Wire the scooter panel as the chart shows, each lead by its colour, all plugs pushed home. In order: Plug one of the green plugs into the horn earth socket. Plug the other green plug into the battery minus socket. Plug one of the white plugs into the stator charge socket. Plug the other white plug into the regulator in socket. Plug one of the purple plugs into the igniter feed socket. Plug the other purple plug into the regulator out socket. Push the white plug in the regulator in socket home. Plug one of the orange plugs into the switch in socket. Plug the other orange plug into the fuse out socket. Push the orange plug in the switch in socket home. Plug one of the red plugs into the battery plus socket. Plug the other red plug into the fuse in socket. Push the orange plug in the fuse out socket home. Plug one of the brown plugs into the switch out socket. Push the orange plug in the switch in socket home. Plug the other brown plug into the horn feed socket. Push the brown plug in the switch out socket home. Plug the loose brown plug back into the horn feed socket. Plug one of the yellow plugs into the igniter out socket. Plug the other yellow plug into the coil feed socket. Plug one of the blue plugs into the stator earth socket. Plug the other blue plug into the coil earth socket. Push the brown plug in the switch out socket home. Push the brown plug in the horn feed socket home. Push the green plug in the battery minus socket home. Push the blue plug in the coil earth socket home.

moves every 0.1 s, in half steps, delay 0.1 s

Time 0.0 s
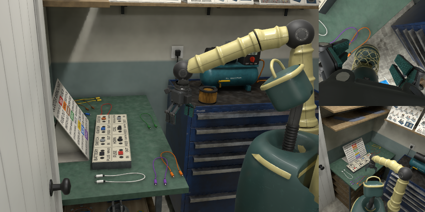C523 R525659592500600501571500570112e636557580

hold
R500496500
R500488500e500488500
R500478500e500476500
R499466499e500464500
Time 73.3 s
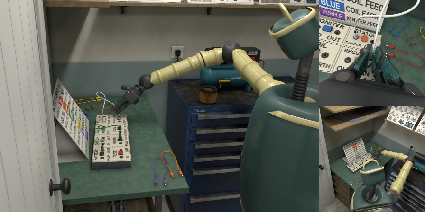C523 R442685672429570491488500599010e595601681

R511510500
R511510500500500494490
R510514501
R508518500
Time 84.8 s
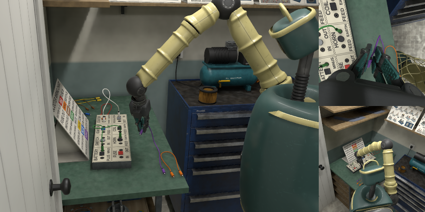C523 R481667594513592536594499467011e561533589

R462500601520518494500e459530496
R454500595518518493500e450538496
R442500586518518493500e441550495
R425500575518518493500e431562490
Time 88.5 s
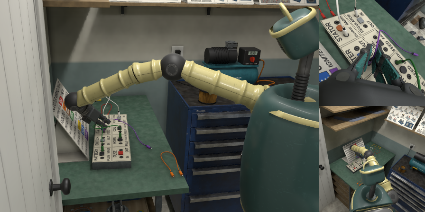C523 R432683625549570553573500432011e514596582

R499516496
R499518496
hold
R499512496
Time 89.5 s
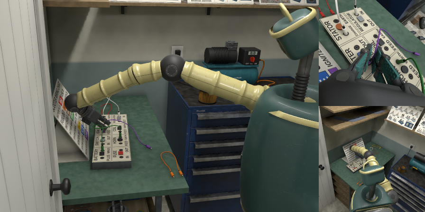C523 R432685625549570552573500432011e514597583

hold
hold
R500496497
R494486492
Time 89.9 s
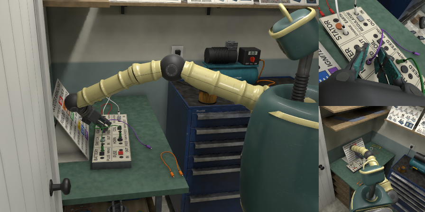C523 R432685625549570552573500432026e514597583

R487472484
R483454483
R486440486501500499500
R499422499504500496500
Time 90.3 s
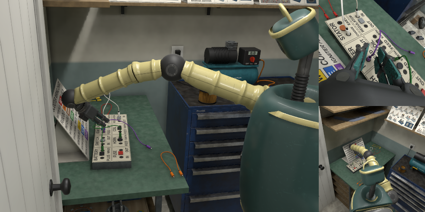C523 R429676621549570552573500432026e514595580

R513412513508500491500e511464494
R526410528514500489500e516458499
R535412538514500486500
R541418544513500487500
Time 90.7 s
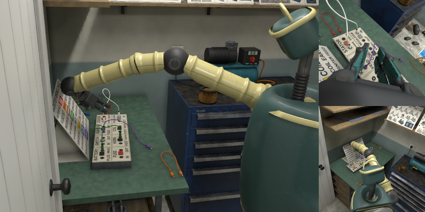C523 R434657627554562558573500432026e517586579

R541424544510500490500
R540430542507500493500
R538438532504498496500e527446513
R545454506497488503500e555412527
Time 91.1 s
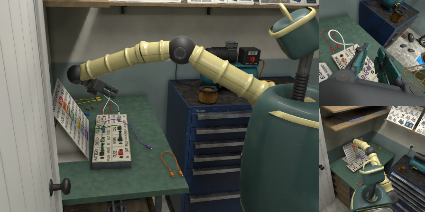C523 R443642635556556561574500432026e523574580

R556466477489476509500e582384536
R569472459482466513500e608368545
R576482452476460516500e622370545
R580490447470454516500e633378545
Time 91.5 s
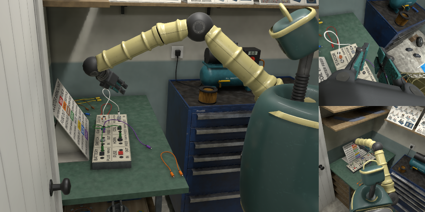C523 R457636629536567565588500452026e545547588

R583492447468452513500e636398553
R583496447468452510500e632422566
R580508450466452506500e625444582
R572532456466452503500e604474594
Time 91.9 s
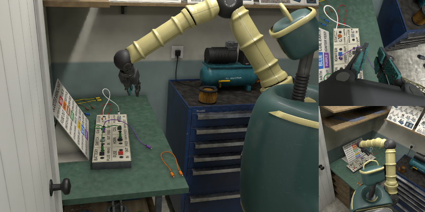C523 R474636617507582557599500487026e573529601

R561558464465452502500
R541580476465454496500
R523594486465454493500e520552616
R508602494467454490500e500562605
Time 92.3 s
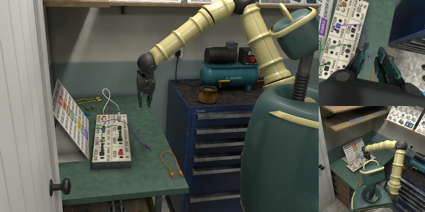C523 R484651611492593535597500523026e584533623

R503604497469454489500e489572599
R501600496470454487500e482586600
R501600496472456486500e476598600
R500596497474460486500e473596584
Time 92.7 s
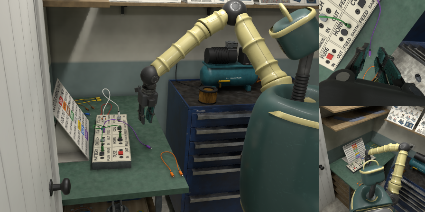C523 R485673610493599512584499555026e581550643

R500586497480464486500e471586564
R501560496487476490500
R500532497493490496500
R503514497497496500500
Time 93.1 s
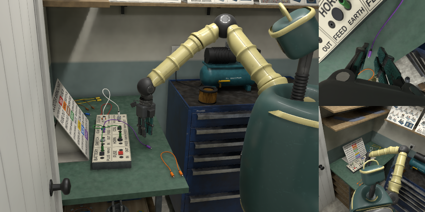C523 R485686609500600500572500569026e576563652

R501508499500498500500
R500506500
R500506500
R501502499
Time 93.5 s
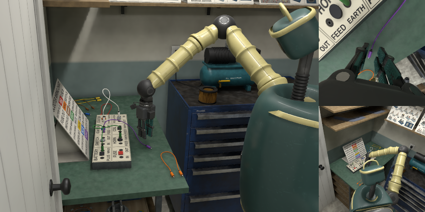C523 R485688609500600500572500570026e575563652

hold
hold
hold
R500510500
R501524501
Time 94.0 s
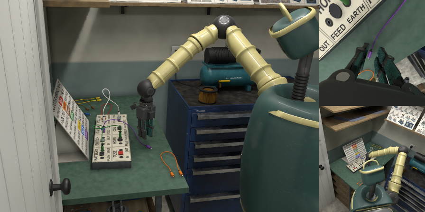C523 R485689609500600500572500570026e575563652

R501538501499502499500e486520506
R501544501e483524506
R501542501500502500500e482520501
R501536499e484514499
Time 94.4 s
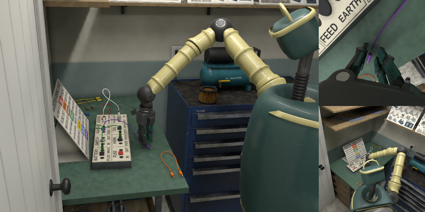C523 R485697610500600500572500569026e571568653

R500524497e489510500
R500516500
hold
hold
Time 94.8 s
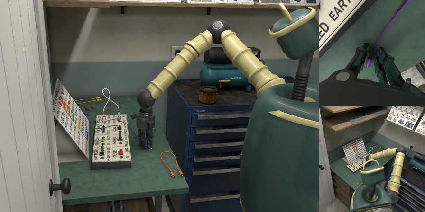C523 R485701610500600500573500569026e569569652

R500498497500500500490
R500500497500500500482
R500500500
hold
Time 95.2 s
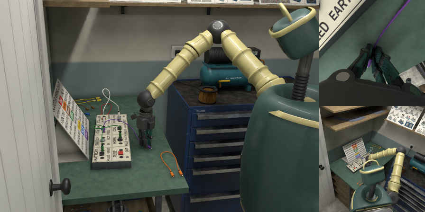C523 R485701609500600500573500569011e569569652

R500498500
R500486500500500500496
R500468500500500500504
R500446500e525478500
R501434499e530476501
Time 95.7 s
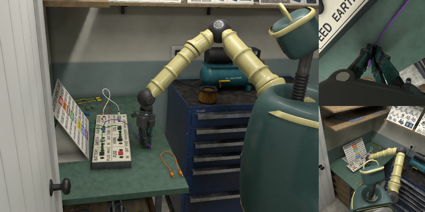C523 R485697610500600500573500569011e573566652

R500444497e525478500
R499464499e514486500
R499484499e506494500
Re503498500
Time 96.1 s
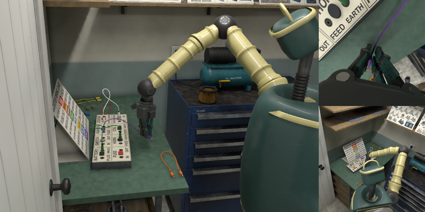C523 R485686609500600500573500569011e576563652

R500500500
hold
R500500500
R500496500
R500482500501498501500
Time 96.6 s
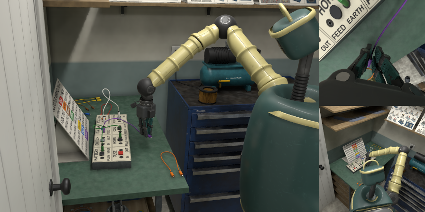C523 R485686610500600500573500569011e577563652

R500460497504496504500
R500430497507494507500e531464491
R500408497509490508500e544458490
R500400497510488510500e549454487
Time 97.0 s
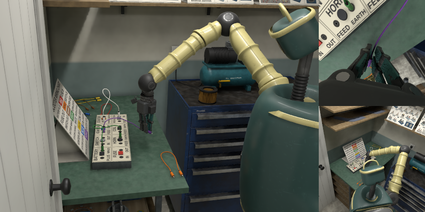C523 R485675609496600503570500571011e583556651

R501398496511488511500e549454484
R500396494511488511500e551456483
R496398499511488511500e548462486
R487402513510488513500
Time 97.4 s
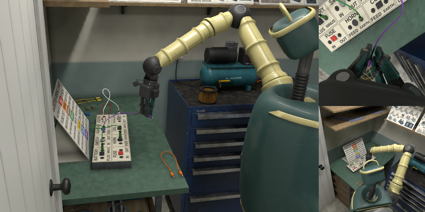C523 R485653609487599510563500578011e594547648

R473410530510486513500
R456432547509486511500e520498506
R441454562509488514500e503512514
R432480574510488516500e493520518
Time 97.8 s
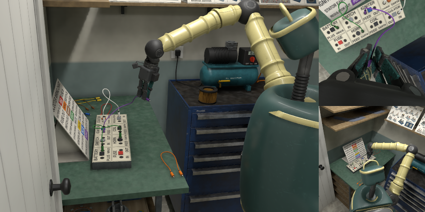C523 R479635616477596515555500584011e599545648

R431494578510486516500e486524520
R431498578510486516500e485528521
R431500578509486517500e485530521
R431502578509486517500e485534524
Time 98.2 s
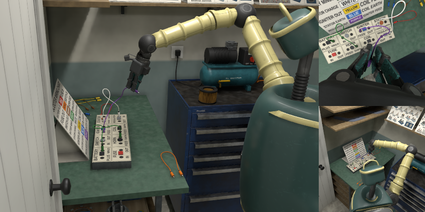C523 R464633633466592518546500589011e596551653

R432508577509488517500e482536524
R432522574507488518500e480540526
R441544565507486518500e480544528
R455570551507486518500e485546530
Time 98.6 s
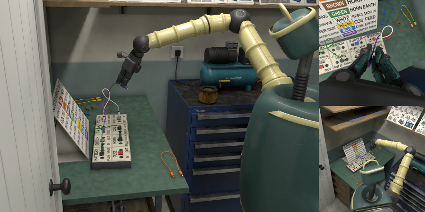C523 R449637649453587519537500593011e591560658

R470590535507486518500e489544528
R485600518506488517500e492542525
R493604510504488518500
R494604506504486518500
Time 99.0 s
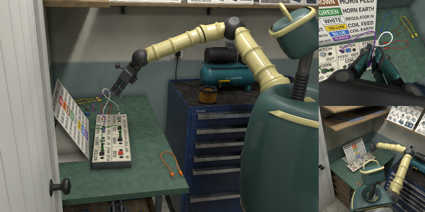C523 R443655656442579518528500596011e588569664

R496602504504486516500e489546523
R497594506501490513500
R499576504500492511500
R499546501
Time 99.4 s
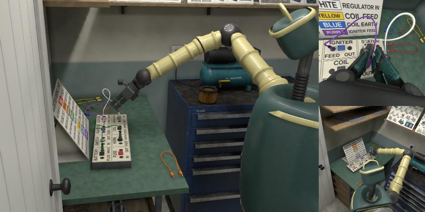C523 R442676658432572514520500598011e586579668

R500524500
R500510497
R500506497
R500504500
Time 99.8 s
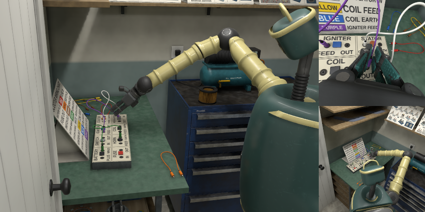C523 R442680658431571513519500598011e585581669

R500504500
hold
hold
hold
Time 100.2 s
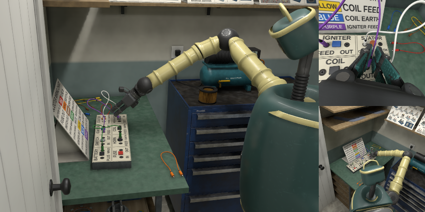C523 R442681658431571513519500598011e585581669

R497512500
R496524501
R497524503
R500514500
